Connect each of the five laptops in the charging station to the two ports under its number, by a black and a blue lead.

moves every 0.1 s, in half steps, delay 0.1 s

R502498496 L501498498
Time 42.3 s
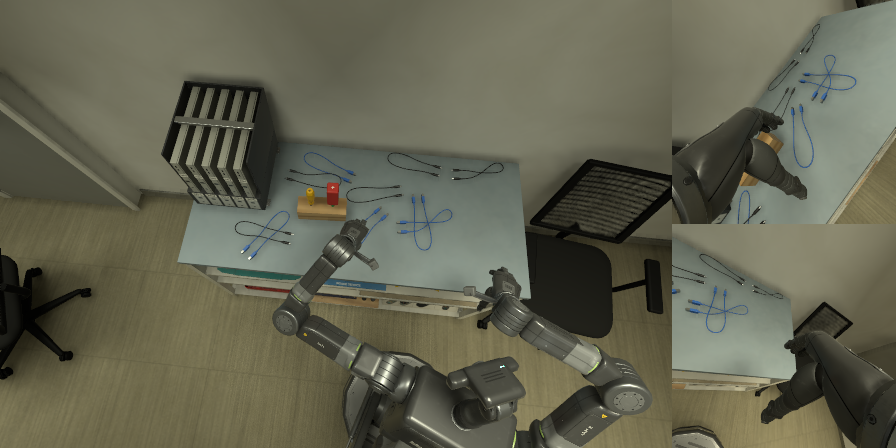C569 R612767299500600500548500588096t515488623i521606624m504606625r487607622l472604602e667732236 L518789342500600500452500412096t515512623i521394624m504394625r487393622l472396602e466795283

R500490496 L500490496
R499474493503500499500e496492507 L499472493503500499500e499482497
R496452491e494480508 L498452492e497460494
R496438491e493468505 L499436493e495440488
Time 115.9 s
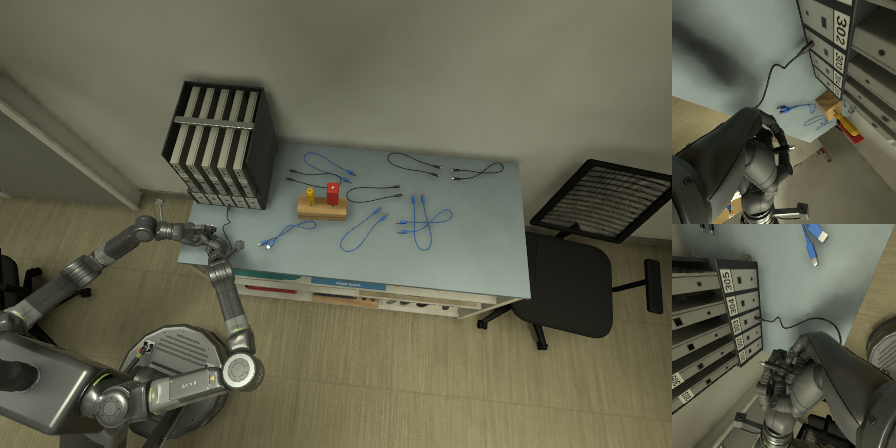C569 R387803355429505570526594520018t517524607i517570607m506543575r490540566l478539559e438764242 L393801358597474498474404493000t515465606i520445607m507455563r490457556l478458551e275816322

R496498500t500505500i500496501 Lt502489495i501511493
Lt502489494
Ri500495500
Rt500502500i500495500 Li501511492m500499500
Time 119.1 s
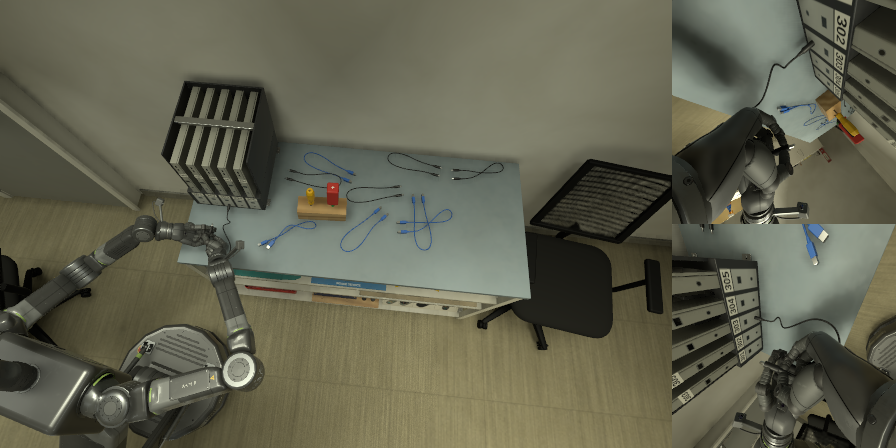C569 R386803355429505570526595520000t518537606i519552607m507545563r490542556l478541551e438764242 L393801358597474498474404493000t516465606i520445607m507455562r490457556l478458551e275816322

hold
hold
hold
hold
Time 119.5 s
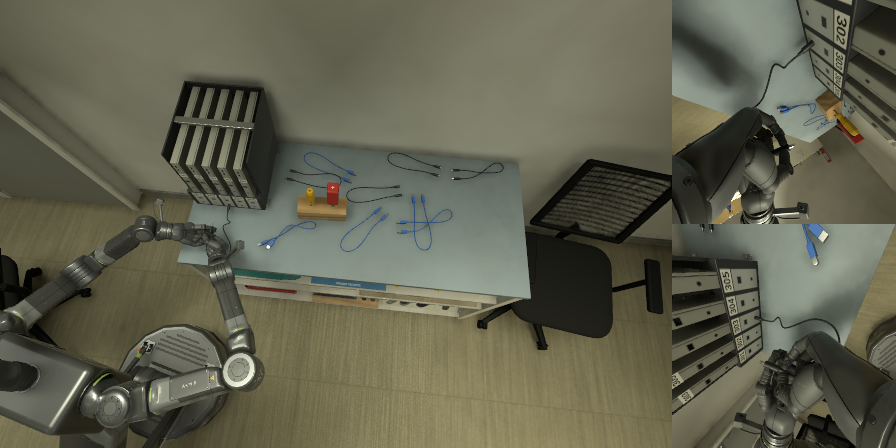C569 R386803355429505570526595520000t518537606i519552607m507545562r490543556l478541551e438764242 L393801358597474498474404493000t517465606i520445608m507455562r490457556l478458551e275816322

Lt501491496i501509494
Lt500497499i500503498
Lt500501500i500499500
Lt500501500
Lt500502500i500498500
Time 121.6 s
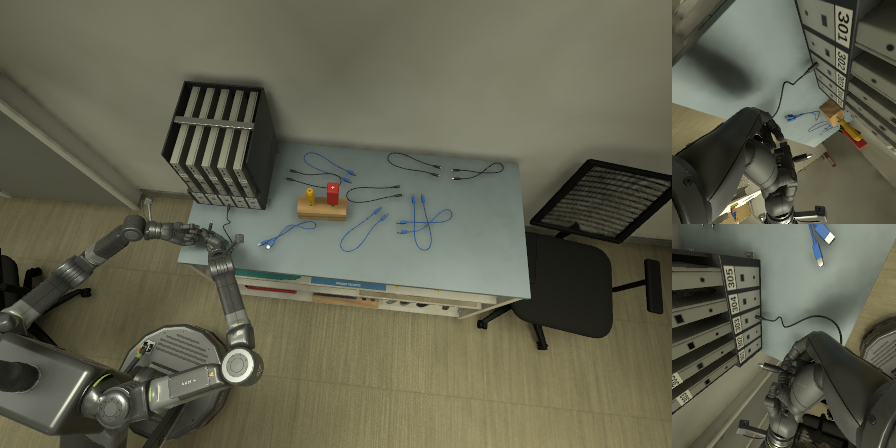C569 R379802361424515563529595513000t518537606i519552607m507545562r490543556l478541551e434761254 L374806362599485493484402486012t517472607i518434608m506457575r490460566l478461560e260817325

R403500562475480487500 L385528550535514544500e425450535
R419502563480482487500 L396524546534514543500
R445504568487488491500 L417518537527512535500
R471508571491494495500 L438514526520508526500
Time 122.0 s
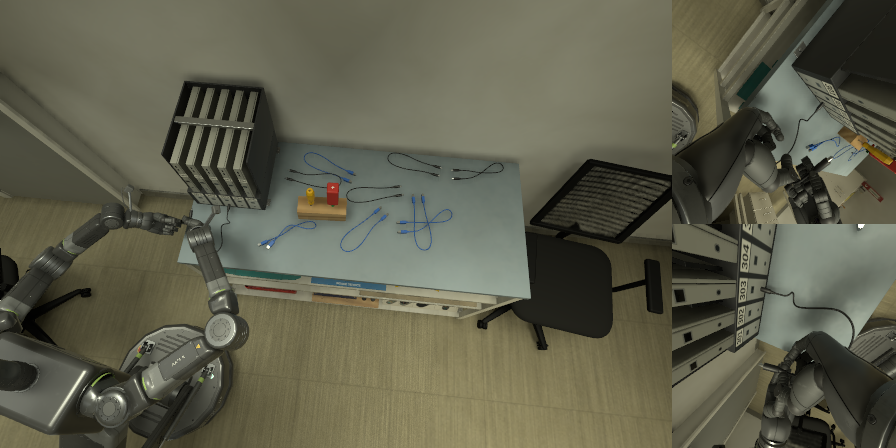C569 R364803371419529551536593504000t518537606i519552607m507545562r490543556l478541551e421758274 L356812370598512485506406467012t517472607i518434608m506456575r490460566l478461560e247809330

R493510564496498498500 L468508513510504515500
R502506556 L489500503
R503502540
R503498529
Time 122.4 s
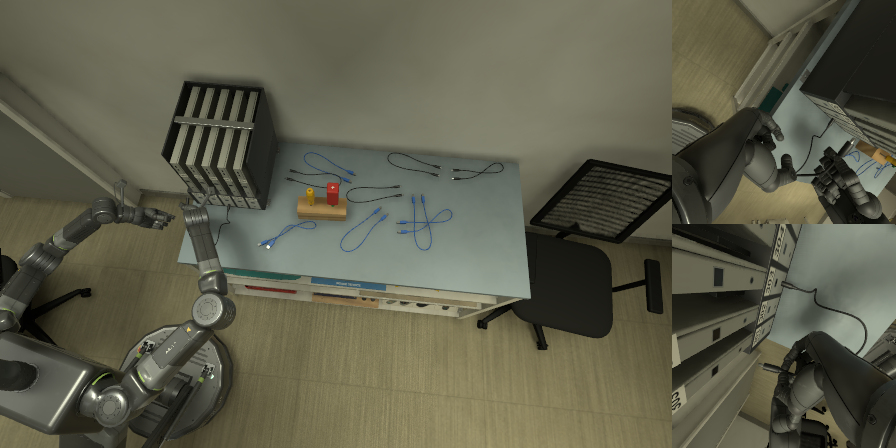C569 R363805384418531549537593502000t518537606i519552607m507545562r490543556l478541551e413761284 L350814373596522483514409461012t517472607i518434608m506456575r490460566l478461560e244807331

R501498514
hold
hold
hold
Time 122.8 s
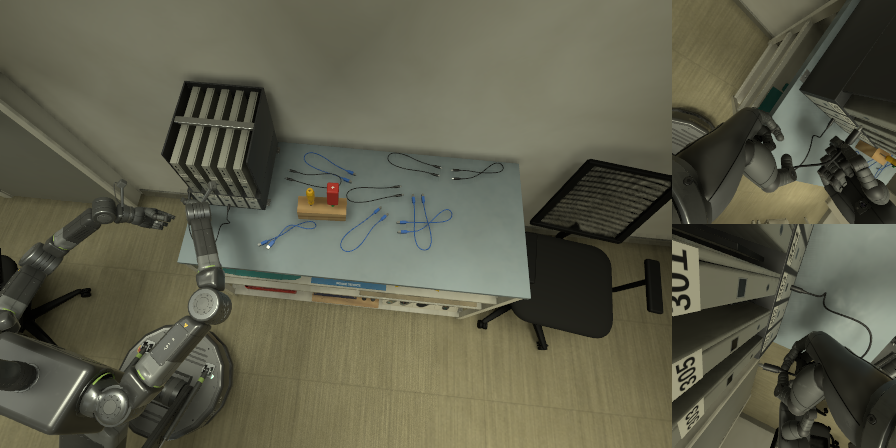C569 R363805387419531549537593502000t518537606i519552607m507545562r490543556l478541551e411762285 L350814373596522484514409461012t517472607i518434608m506456575r490460566l478461560e244807331

hold
hold
R501496498 L501498498
hold
hold
L499498497
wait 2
R501498498496504503500
R500498500493508505500e492494507
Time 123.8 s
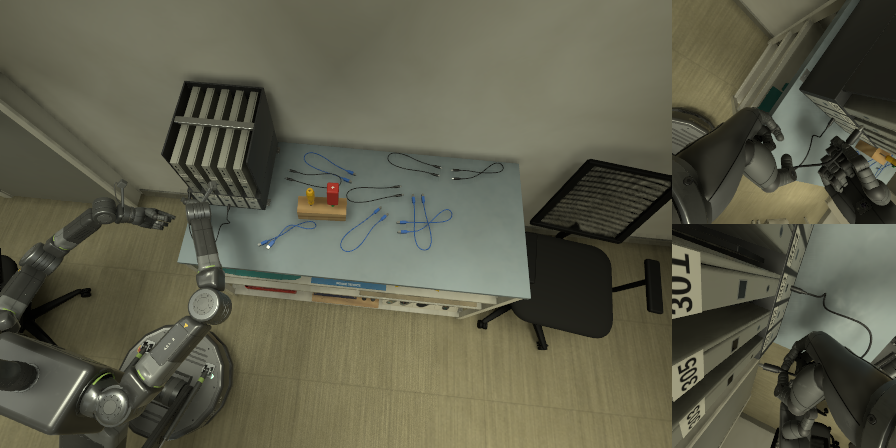C569 R363805387419531549537593502000t518537606i519552607m507545562r490543556l478541551e411762285 L351814373596522484514409461012t517472607i518434608m506456575r490460566l478461560e245807331

R499498502492510507500
R499496502492510507500
R501496503492510507500
R502496501491510504500
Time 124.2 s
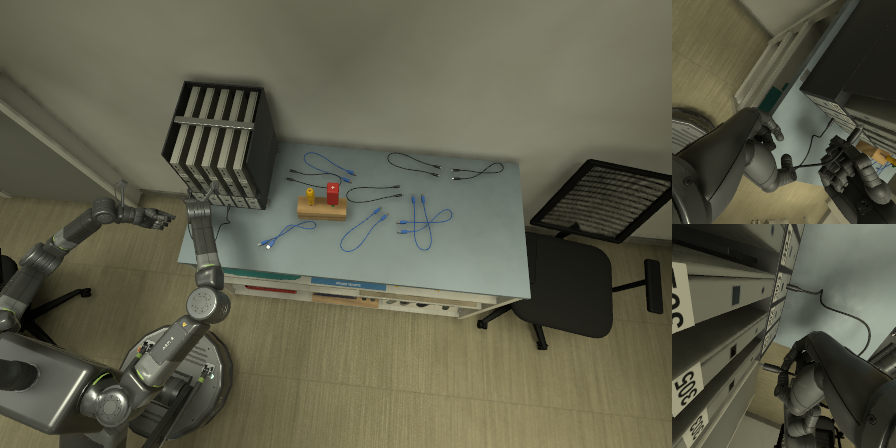C569 R363805387420530552533594495000t518537606i519552607m507545562r490543556l478541551e410761286 L351814373596522484514409461012t517472607i518434608m506456575r490460566l478461560e245807331

R500498500494506503500
hold
hold
hold
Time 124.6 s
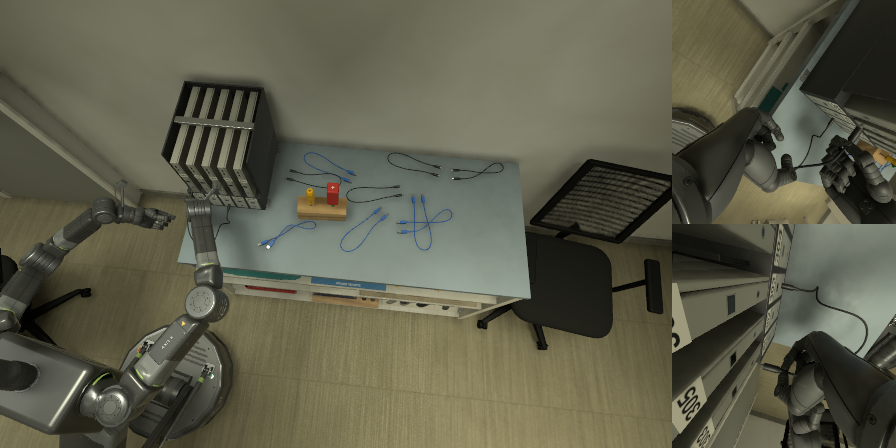C569 R364805388422531554530595490000t518537606i519552607m507545562r490543556l478541551e409761287 L351814373596522484514409461012t517472607i518434608m506456575r490460566l478461560e245807331

R497498501500502500500
R496498503499502502500
R497498505
R499498506499502502500
R501498507
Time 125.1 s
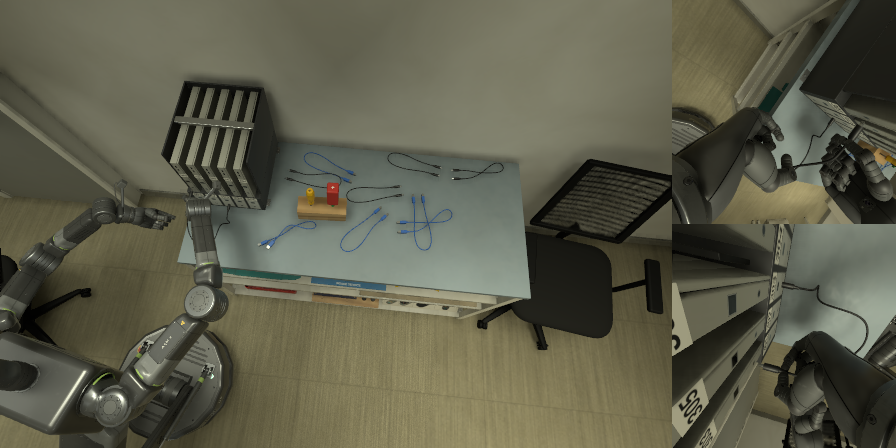C569 R363805389422530555529595489000t518537606i519552607m507545562r490543556l478541551e408761288 L351814373596522484514409461012t517472607i518434608m506456575r490460566l478461560e245807331

R501498507
R499498506
R499498506
R501496507
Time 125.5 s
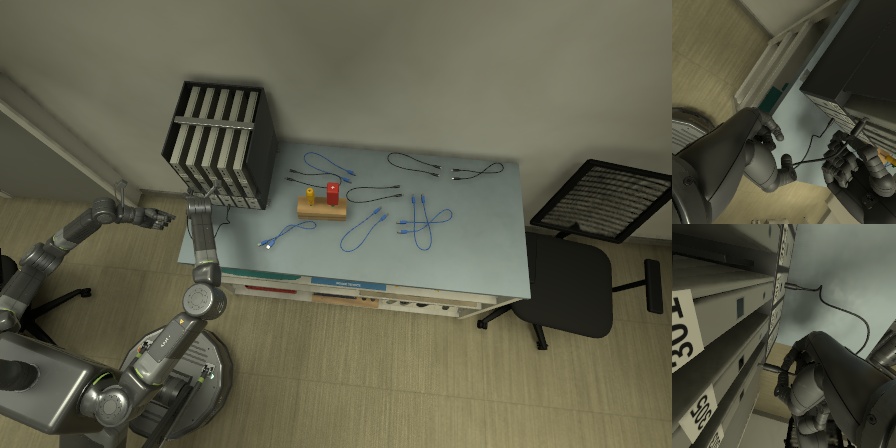C569 R363805391422530555529595489000t518537605i519552607m507545562r490543556l478541551e407762289 L351814373596522484514409461012t517472607i518434608m506456575r490460566l478461560e245807331

R502496508500500500500
hold
hold
hold
